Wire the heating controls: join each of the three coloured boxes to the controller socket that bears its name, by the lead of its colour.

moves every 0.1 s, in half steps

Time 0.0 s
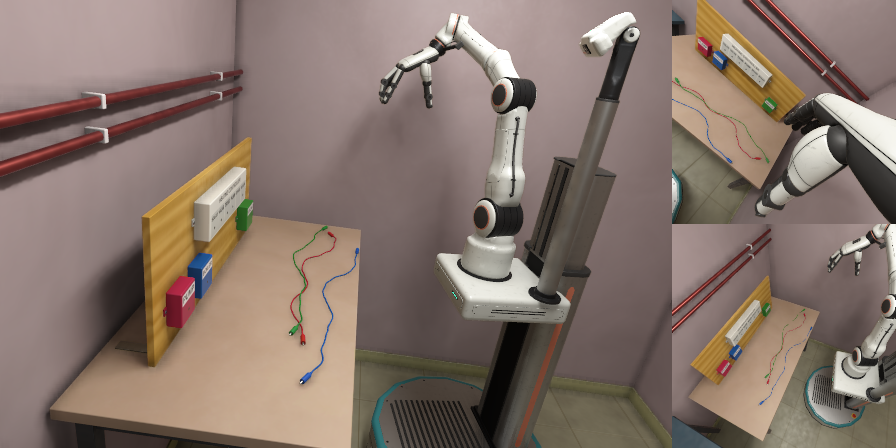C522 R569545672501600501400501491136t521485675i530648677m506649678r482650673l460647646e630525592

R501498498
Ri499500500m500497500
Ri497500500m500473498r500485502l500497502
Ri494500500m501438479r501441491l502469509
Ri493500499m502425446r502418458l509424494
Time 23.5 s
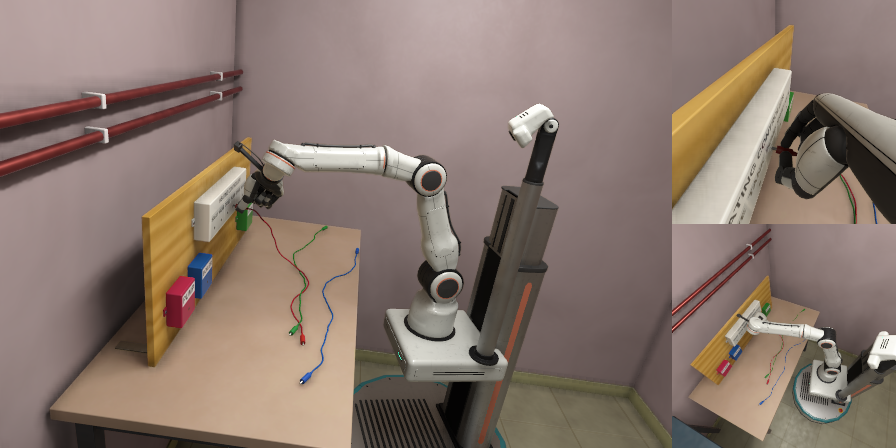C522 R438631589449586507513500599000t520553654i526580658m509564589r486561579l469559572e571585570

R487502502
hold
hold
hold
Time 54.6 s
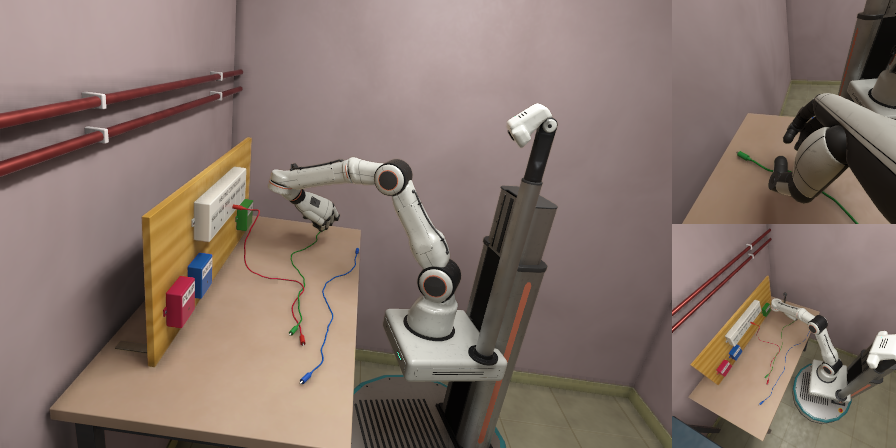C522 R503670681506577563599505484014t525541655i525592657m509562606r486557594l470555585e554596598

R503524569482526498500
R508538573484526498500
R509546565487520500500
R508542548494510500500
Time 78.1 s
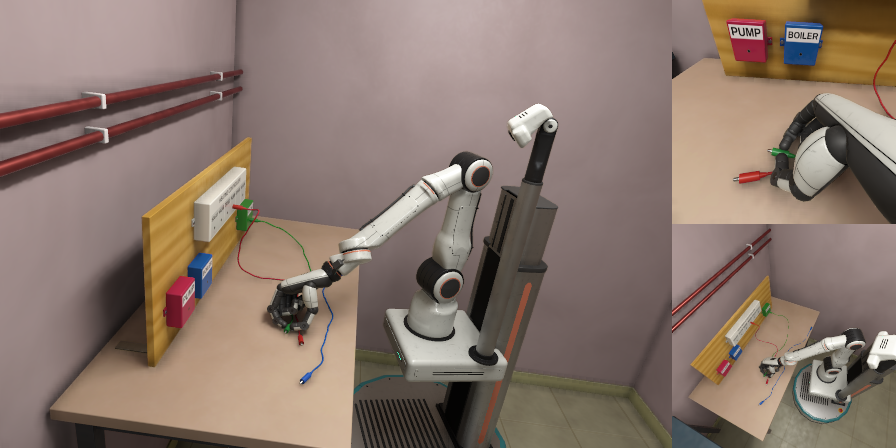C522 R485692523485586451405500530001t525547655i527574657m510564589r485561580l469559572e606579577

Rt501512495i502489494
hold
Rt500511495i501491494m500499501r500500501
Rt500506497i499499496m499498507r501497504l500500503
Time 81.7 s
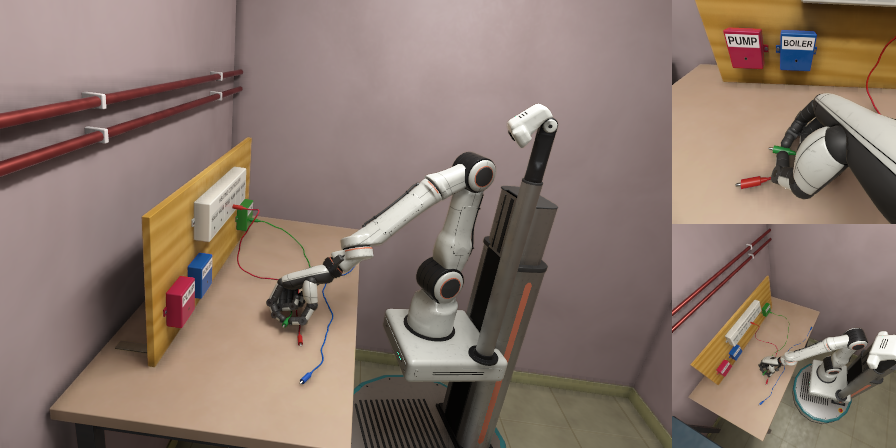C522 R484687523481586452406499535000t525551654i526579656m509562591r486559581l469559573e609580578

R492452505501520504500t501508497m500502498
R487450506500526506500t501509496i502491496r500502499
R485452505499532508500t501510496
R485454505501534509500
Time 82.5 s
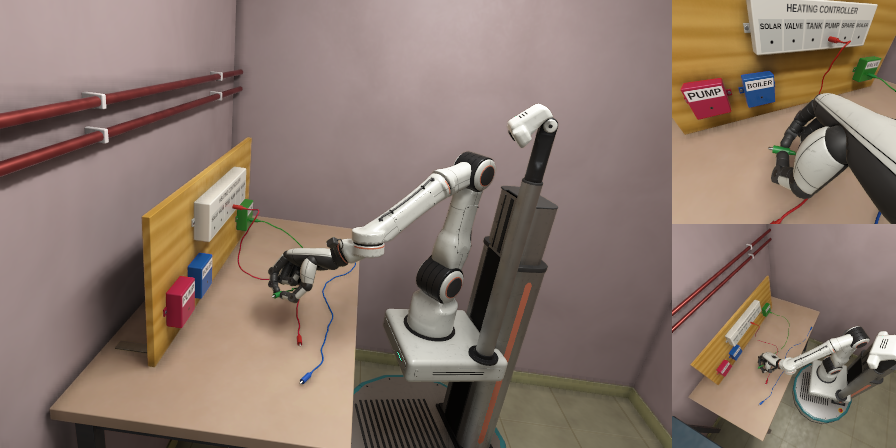C522 R477668527454582466430490571000t525551655i527579657m509564589r486561579l469560572e609580581

R482468504504536508500
R482470504504534508500
R482472504505534508500
R480472503507536509500
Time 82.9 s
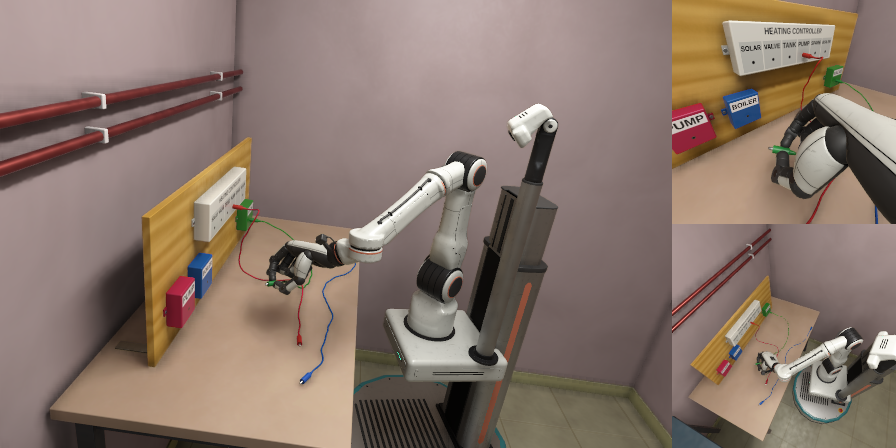C522 R472660529441579484455484588000t525551655i527579657m509564589r486561579l469560572e600579575

R477472504506536506500
R476472506506536506500
R476470508506536506500
R474468508507536505500
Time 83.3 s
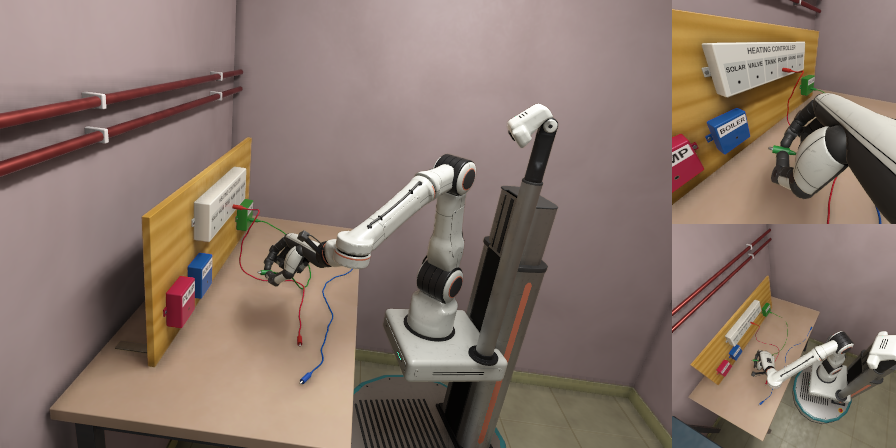C522 R468654530435576501477479595000t525551655i527579657m509564589r486561579l469560572e589581564

R471468509507536505500
R465466515505536504500
R458460521504538501500
R451458535494526498500
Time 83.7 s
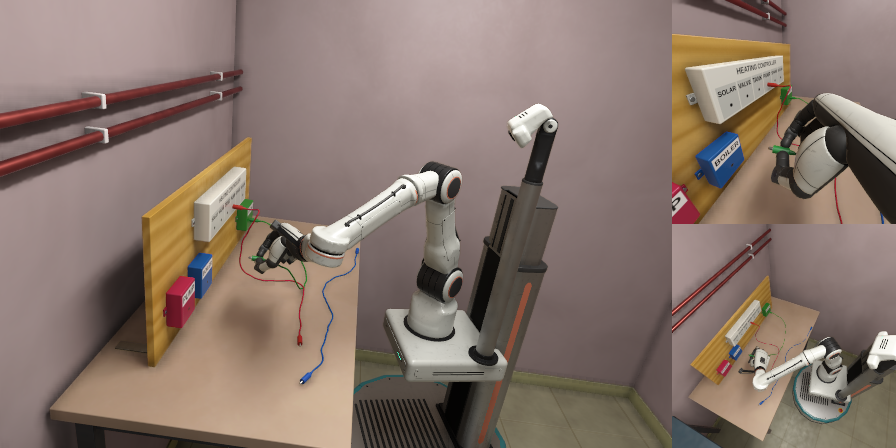C522 R460644534437574524508475597000t525551655i527579657m509564589r486561579l469560572e576585554

R445462552483508494500
R456456574476500491500
R478448585472500488500
R479452586474504489500
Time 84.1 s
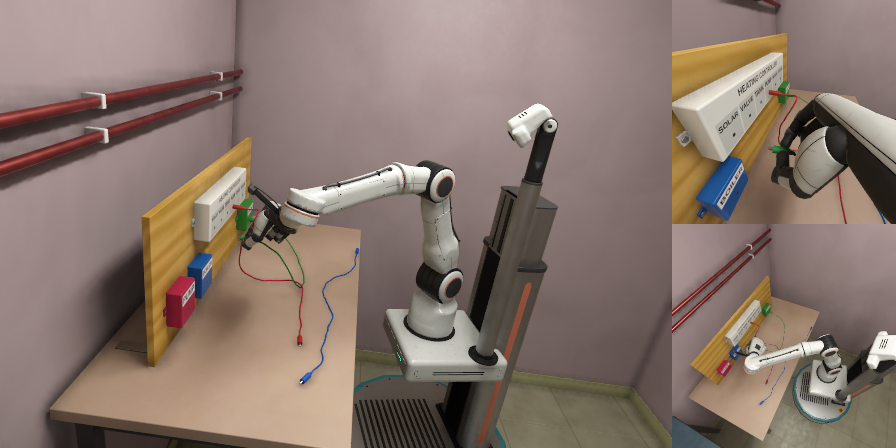C522 R451636548444582515511490599000t525551655i527579657m509564589r486561579l469560572e575584559

R464464576480508491500
R452484555488508493500
R453500530495506496500
R469504510
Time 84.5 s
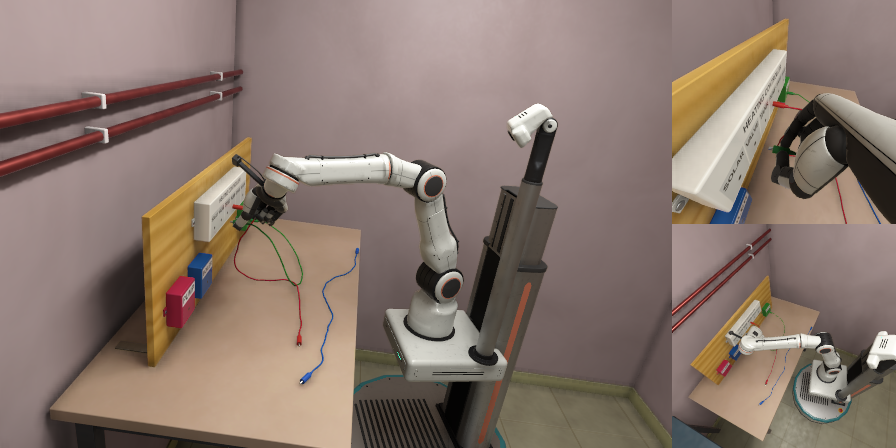C522 R443632559450586508516500599000t525551655i527579657m509564589r486561579l469560572e568587561

R489502502
hold
Rt501507497i501493497
Rt500504498i500496498
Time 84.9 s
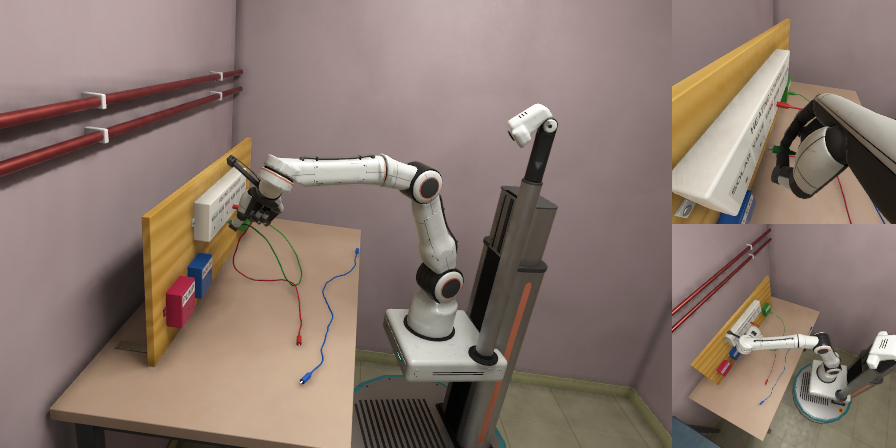C522 R441632560450586509516500599000t525551655i527579657m509564589r486561579l469560572e567587561

hold
hold
R504496501l500500501
hold
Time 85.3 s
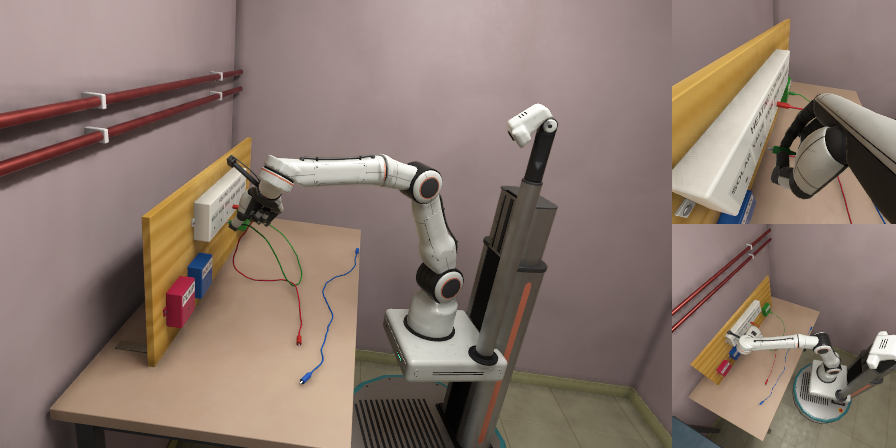C522 R441632560450586509516500599000t525551655i526579657m509564589r486561579l469560572e567587561

hold
R501498503
R495496502499502497500
R488494504499504497500
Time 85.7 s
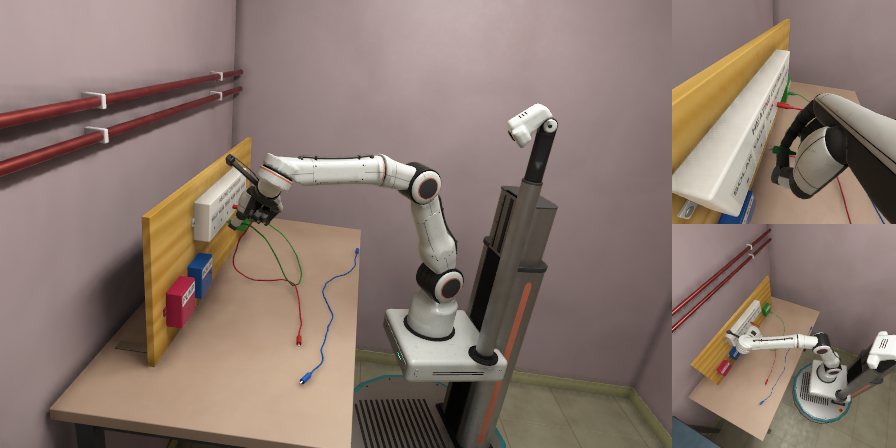C522 R440632560450586509517500598000t525551655i526580657m509564589r486561579l468560572e566588560

R483494505499504497500
R483496505499504497500
R488498504
R490498503
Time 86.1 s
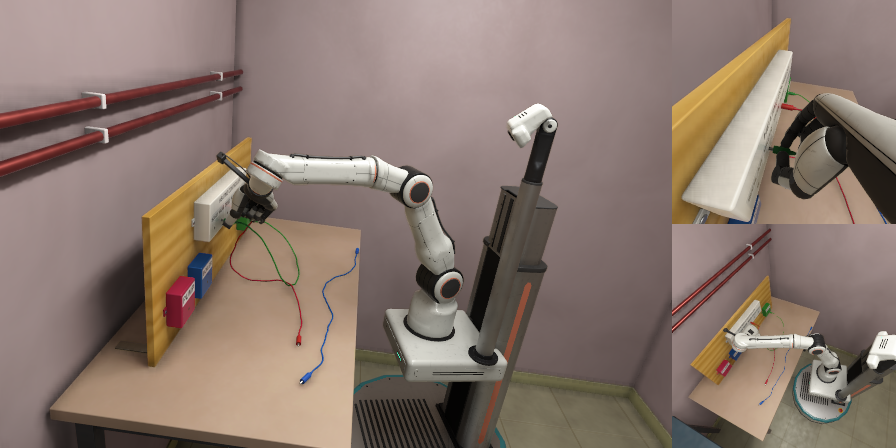C522 R437631560452587510520500598000t524551655i526580657m509564589r486561579l468560572e560590559

Rt501505498
Ri501495497
Rt501506498i501494497
Rt501507497i501493496
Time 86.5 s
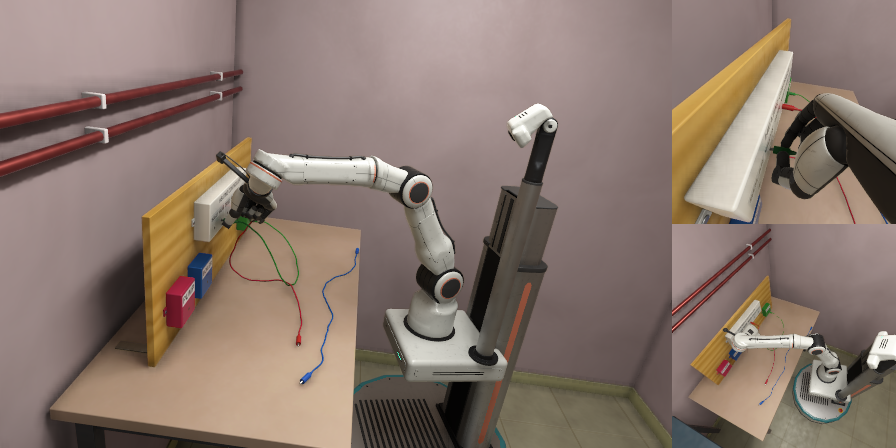C522 R437631560452587510520500598000t524551654i526580657m509564589r486561579l468560572e560591559

Rt502508497i502492496
R499498502t503514494i503487493m500499502r500500501l501499501
Rt504522489i504480488
Rt504524487i504478486m500500501
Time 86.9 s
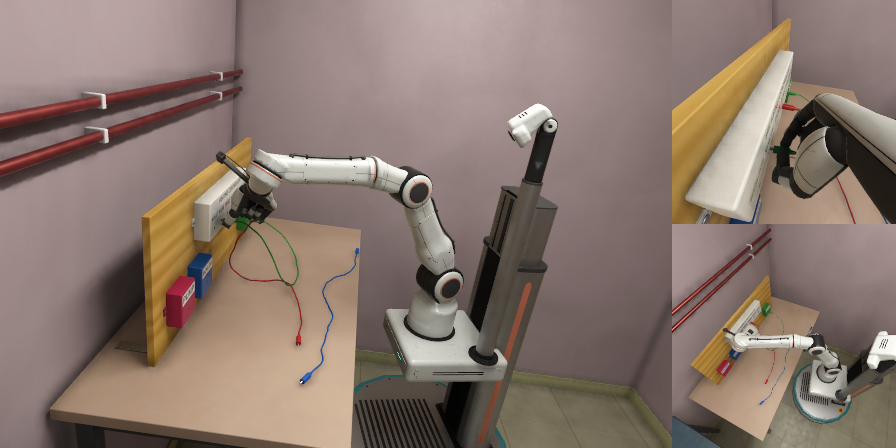C522 R437631560452587509520500598000t524552655i527579656m509563590r486561580l469559573e560591559

R499498504r499500499l501500500
R497498503t504524487m500500499
Rm500500499l500500499
R497500503r500501499
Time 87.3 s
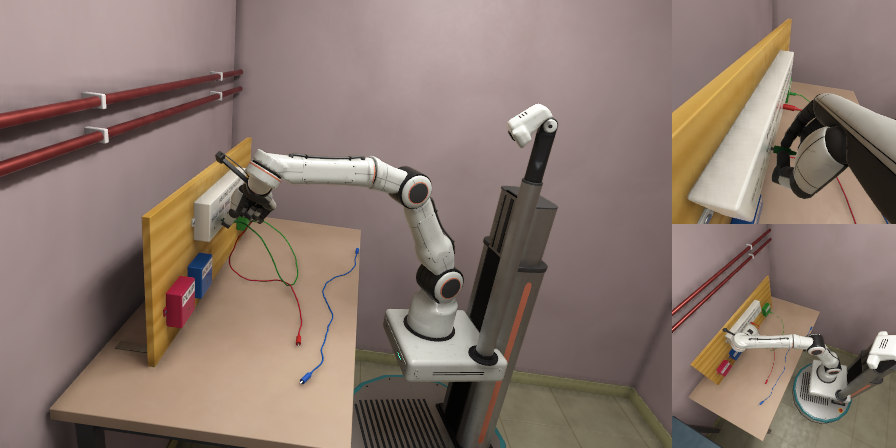C522 R436631560452587509520500598000t524552654i526579656m509564589r485561580l469559573e559591559

R497500503
R494500504
R492498504
R490500503
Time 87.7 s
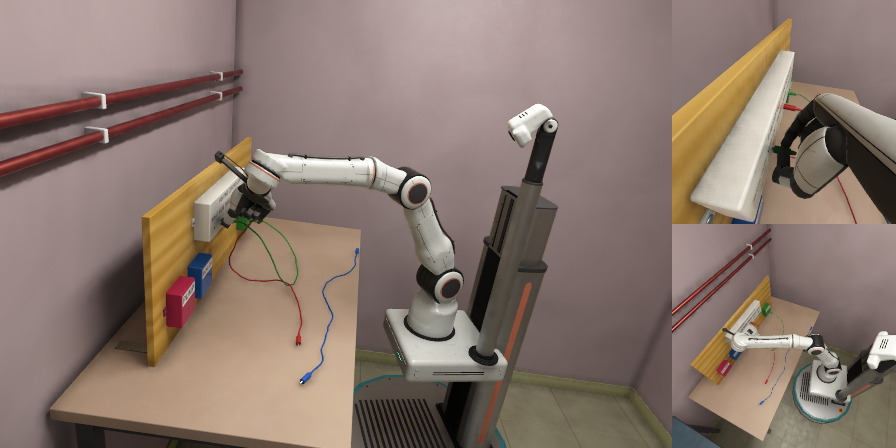C522 R436631560452587509520500598000t524552654i526579656m509564589r486561579l468559572e559591558

R490500505
R488500504
R490500505
R488500504
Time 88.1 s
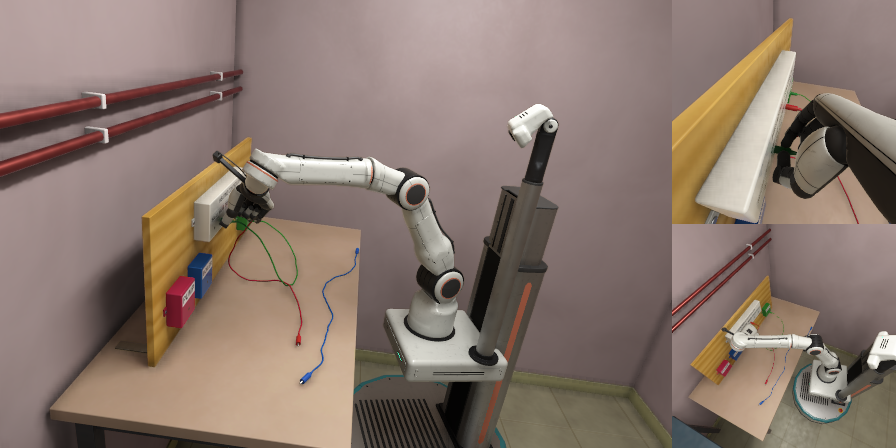C522 R434631560452587509520500598000t523552654i526579656m509564589r486561579l468559572e558592558

R485500505
R483500505
hold
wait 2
R492500504
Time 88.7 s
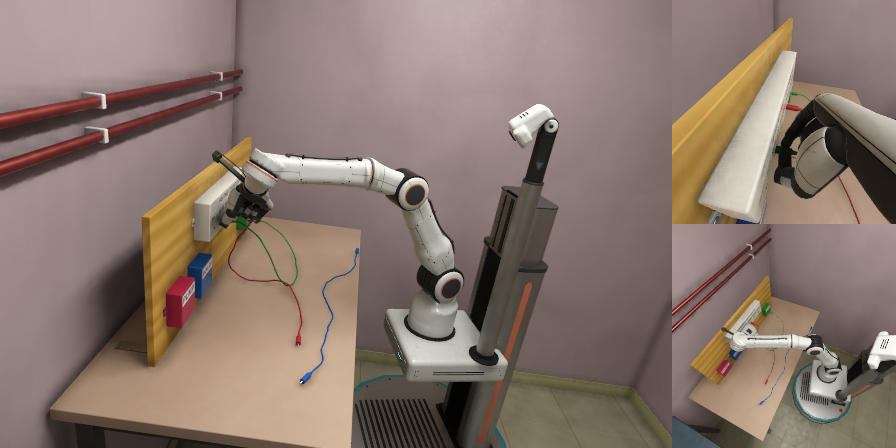C522 R434631560451587509520501598000t521553654i526580656m509564589r486561579l468559572e557592558

R499500504
R503498503
R508498503
R508498503
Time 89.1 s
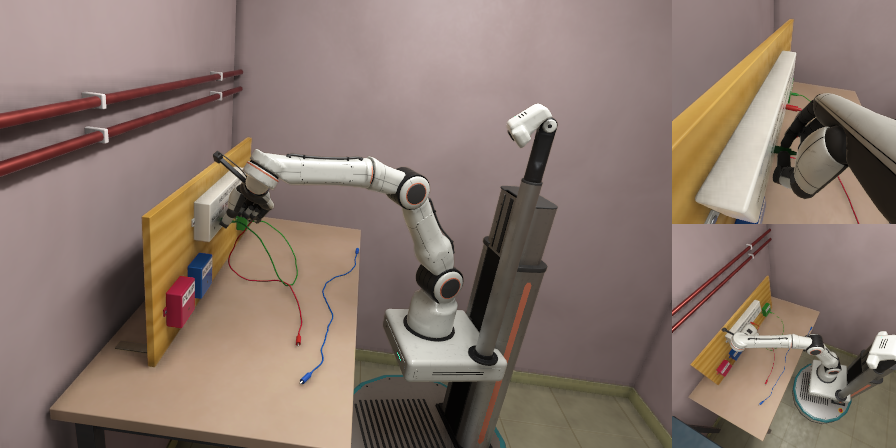C522 R434631560452587509519500598000t523552654i526579656m509564589r486561579l468559572e558592558

R506498502
R504498501500500500500
hold
Rt503518490i504483490
Rt501506497i501494497
Rt500499500i500501500
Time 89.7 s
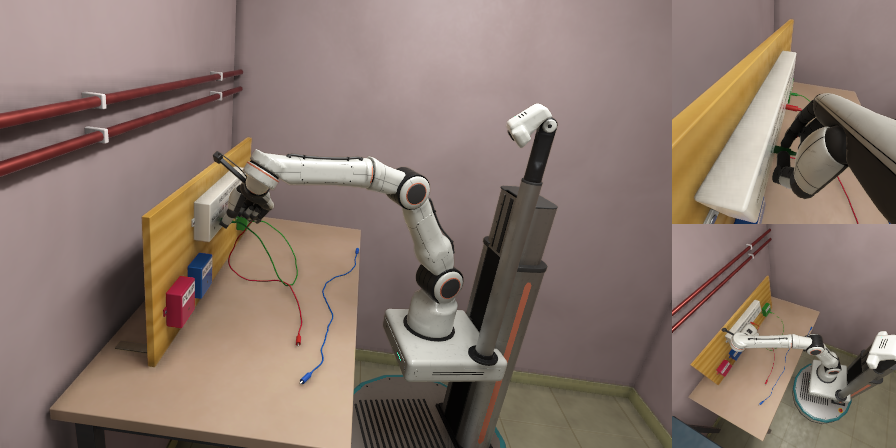C522 R435631560452587510519500598000t523552655i526579656m509564589r486561579l468559572e558592558

Rt500499500
R504498501t500498500i500502500
Rt500498500i500502500
Rt500495500i499507500m500499502r500499502l500499502
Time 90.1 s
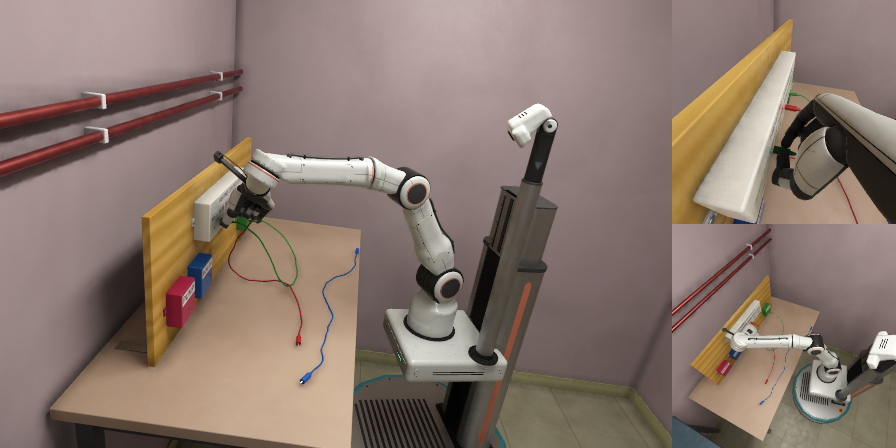C522 R435631560452587510519500598002t523549655i526581657m509564589r486561579l468559572e559591558

Rt501495500m500499508r500500505
Rt501498500m500497510r500499506l501498507
Rm499499510r501495506l501499504
Rm499500507r500496506l502497505
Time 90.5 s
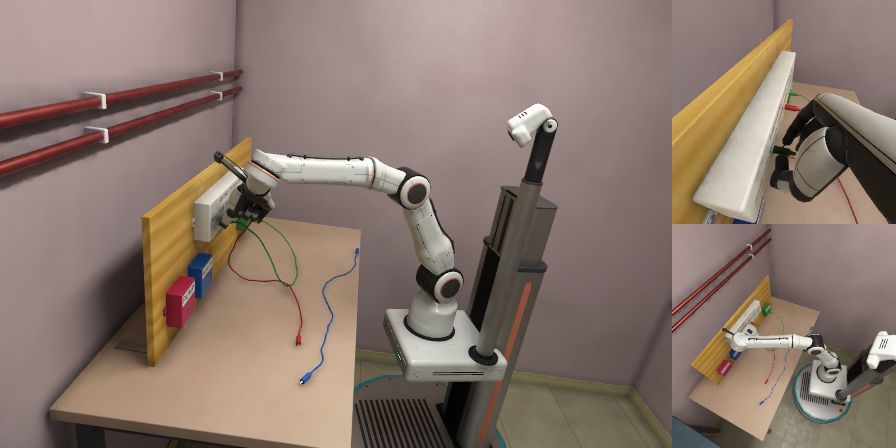C522 R435631560452587510519500598008t524545655i525588657m509561599r486560585l469557577e559591558

Rm500500503r500499507l502498504
Rm500501503
Rr500500503l500500502
Rr500500501l500500502
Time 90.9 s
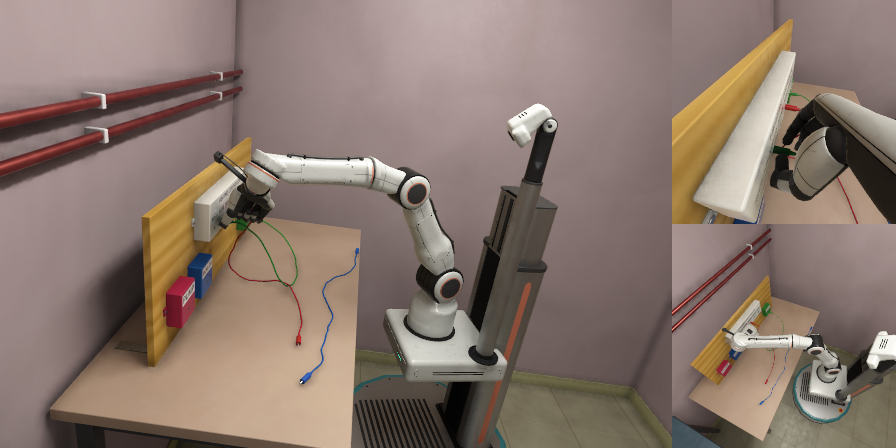C522 R435631560452587510519500598008t524546655i525588657m509562605r486557593l470555583e559591558

R506496502t500497500i500502500m500500501r500500501
R520480499500498500500t500496500i499503500l500501502
R536460496497494501500
R555448490494484506500
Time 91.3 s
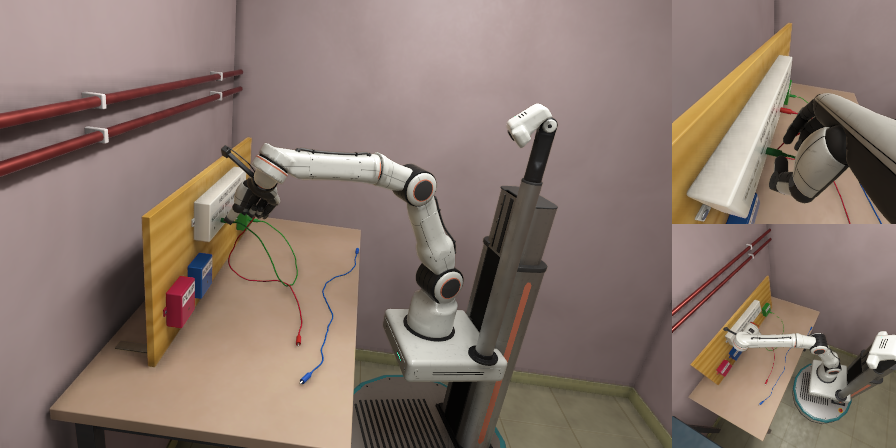C522 R440626559450587507516501599013t524542655i524591657m509562605r486557594l470555585e563589559

R563450484490474511500
R562460482485468512500
R551472482483466511500
R540484485483468511500
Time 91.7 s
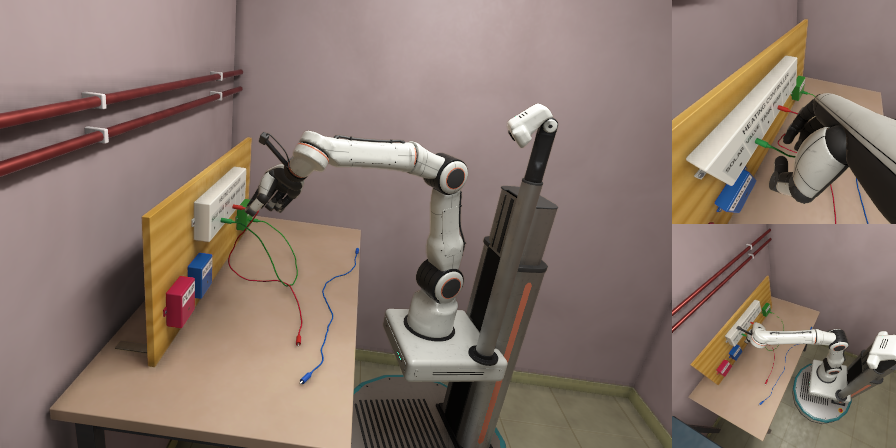C522 R451619554444581486491512599013t524542655i524591657m509562605r486557594l470556585e585581568

R538490484481468510500
R535494485480466508500
R531496484481466506500
R530498481483466507500
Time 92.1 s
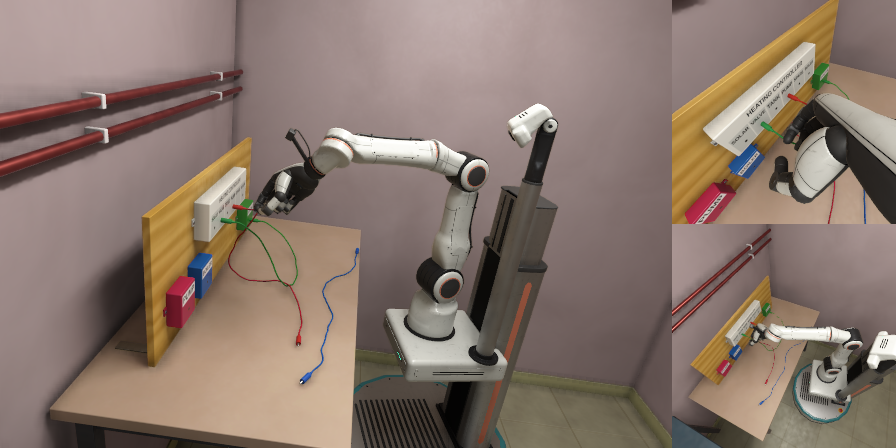C522 R458618548446575461466523591013t524542655i524591657m509562605r486557594l470556585e603579576

R529502479483466505500
R528504476482464502500
R524506475484464503500
R524508470484464503500
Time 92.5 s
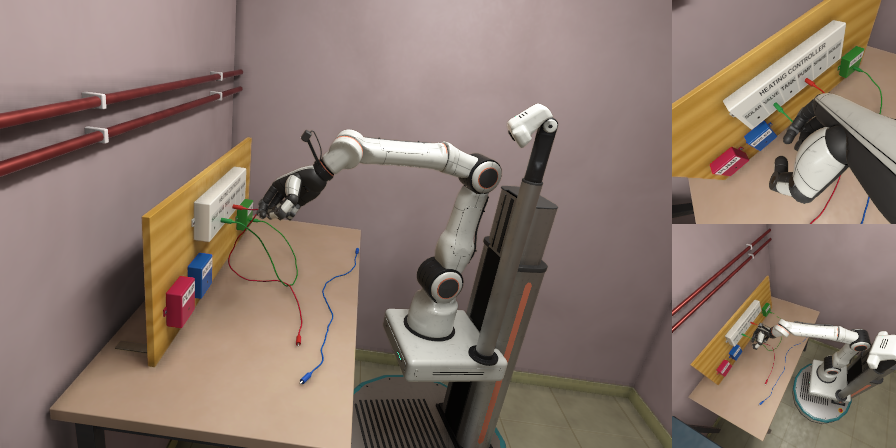C522 R464619542456568442446531578013t524542655i524591657m509562605r486557594l470556585e613580578

R522512468485464501500
R522516463487464500500
R519518458489464500500
R519520454489462500500
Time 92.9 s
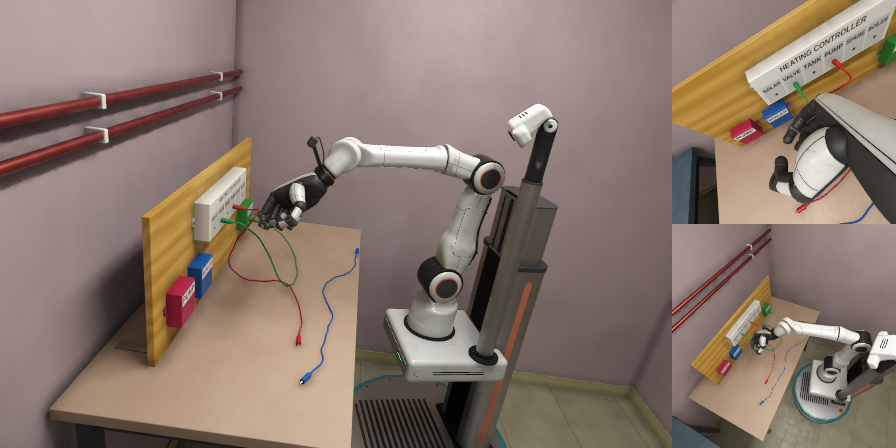C522 R470623531476561425425538555013t524542655i524591657m509562605r486557594l470556585e615581577

R517522453489462500500
R517528453491462501500
R519534454495460502500
R519540460499460504500
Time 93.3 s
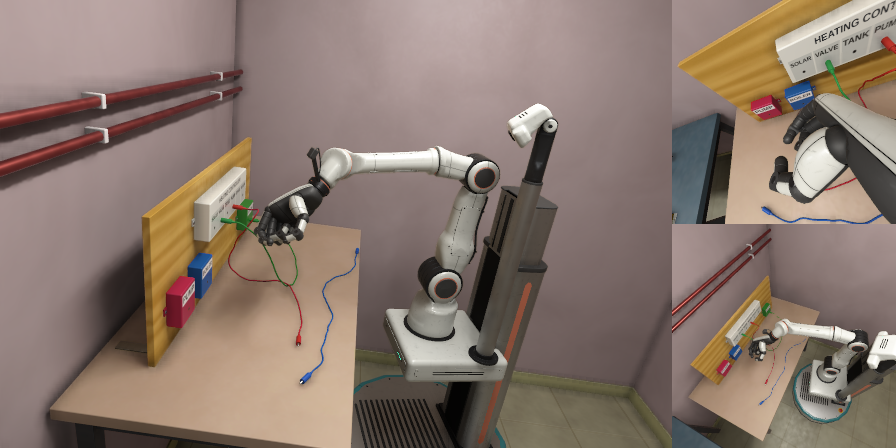C522 R475628521495558418414539533013t524542655i524591657m509562605r486557594l470556585e611580576

R520546467501460503500
R521552478504462506500
R522556487509464510500
R522562497512466515500
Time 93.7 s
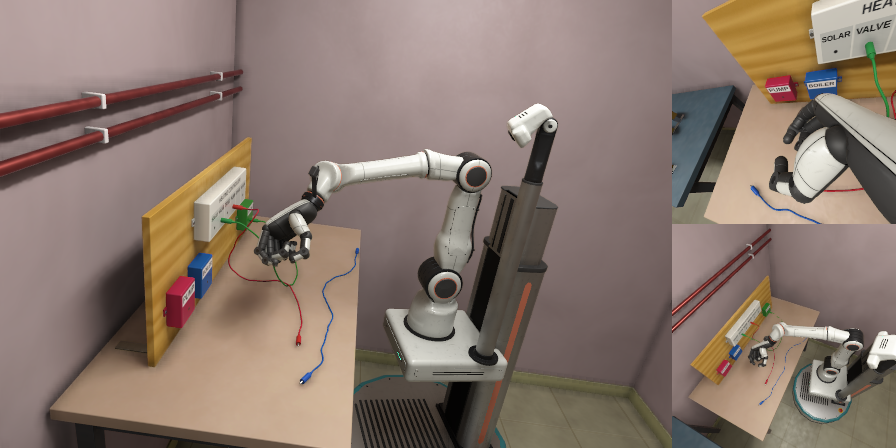C522 R481641516517563424406533506013t524542655i524591657m509562605r486557594l470556585e605579575

R524566509515470518500
R524566521518474521500
R524568528520478522500
R526574528519480524500
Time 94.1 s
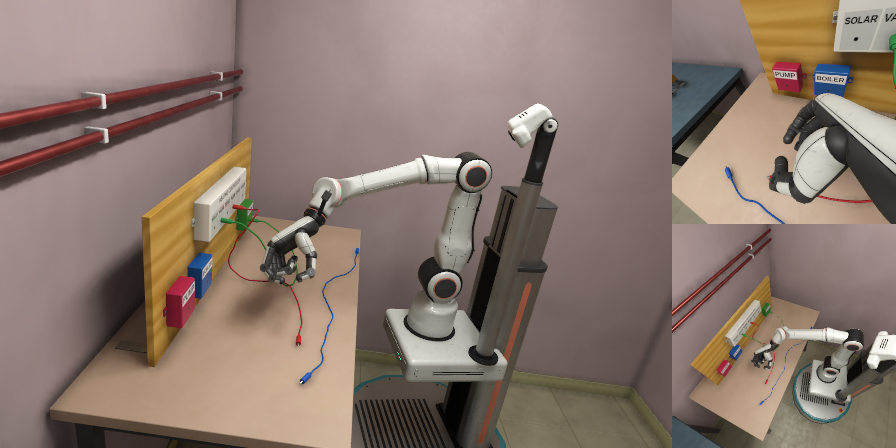C522 R486654520520573435402519492013t524542655i524591657m509562605r486557594l470556585e605579575

R527582525520480526500
R527590514519482524500
R522592504516486521500
R515576495510492514500
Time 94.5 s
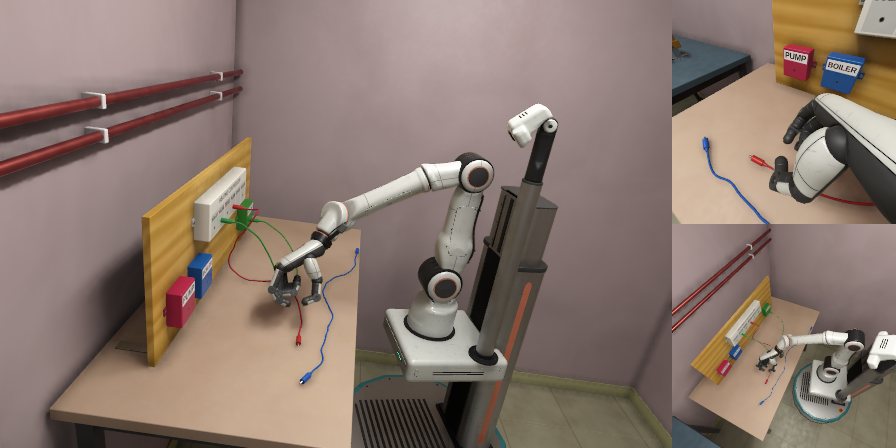C522 R491674524514584448402503480013t524542655i524591657m509562605r486557594l470556585e607579575

R509556488505498508500
R503528491
hold
R502498501500500500500
hold
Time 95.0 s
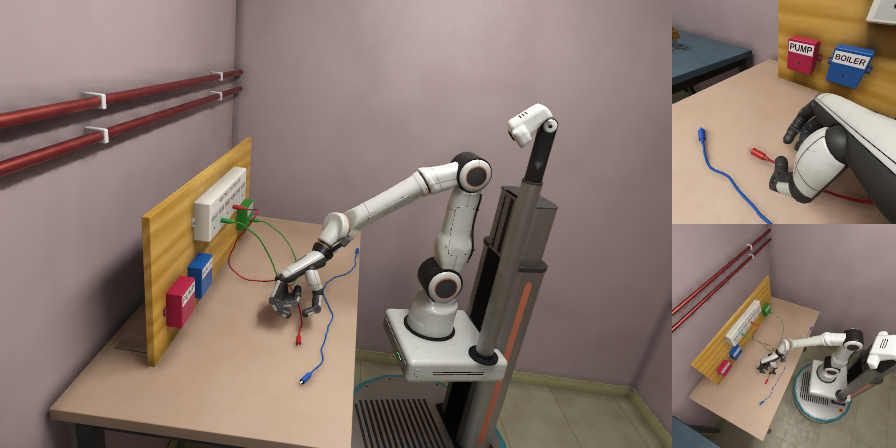C522 R492682522511586450402500479013t524542655i524591657m509562605r486557594l470556585e605579575

R501500498
R502504488
R507512475500498500500
R511520464
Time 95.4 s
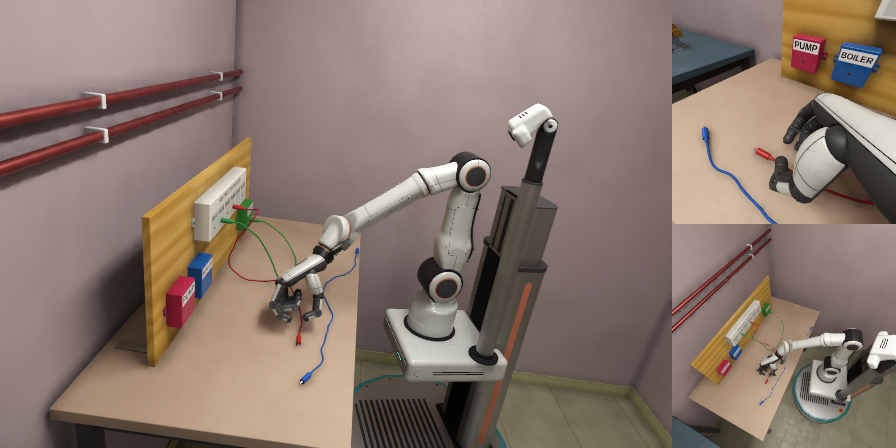C522 R493684518512586450403500478013t524542655i524591657m509562605r486557594l470556585e604579575

R513526458
R510530465
R507534475
R505528487
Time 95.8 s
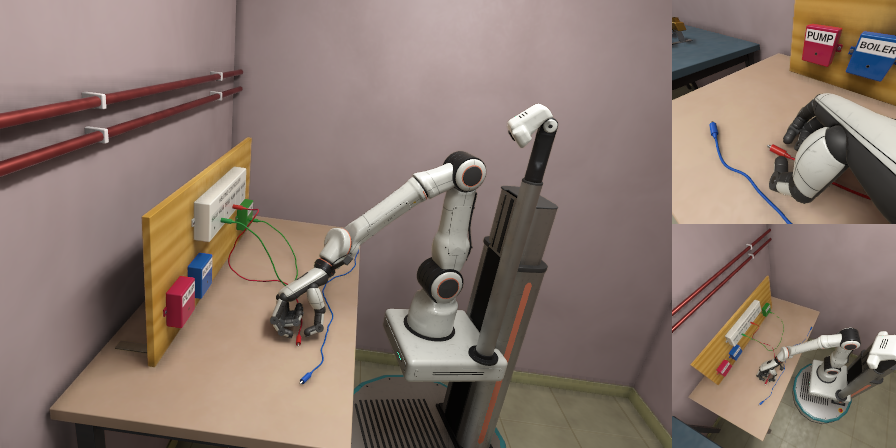C522 R494691511512586450403501478013t524542655i524591657m509562605r486557594l470556585e600579575

R502520494
R501508498
hold
R502502501500498500500i500501500
